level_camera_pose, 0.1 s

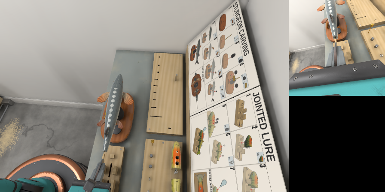R -164 650 95, 8 57 82, 100 0 -10, 4. Base. Camera 1645, -2 87 50, 100 3 0
R459662274508557582600500490004 B500500500

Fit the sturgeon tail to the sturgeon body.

R459663274508557582600500490000
